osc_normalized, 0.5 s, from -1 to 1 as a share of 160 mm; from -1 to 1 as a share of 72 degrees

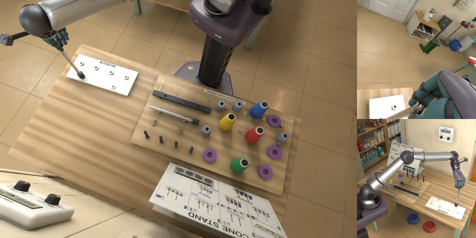R 659 -303 238, 0 0 -100, -31 -95 0, 6, tips 11 34 124, 22 58 126, 4 53 125, -12 49 122, -27 52 110. Base. Camera 764 361 871, -27 -20 -94, -65 76 2

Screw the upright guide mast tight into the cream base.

[-0.001, 0.000, 0.002, 0.001, -0.001, 0.710, 0.87, 0.015, -0.011, 0.002, -0.007, -0.020, 0.001, 0.000, -0.003, 0.005, 0.000, 0.006, -0.001, 0.000, -0.002, 0.001, 0.000, 0.000, 0.000]
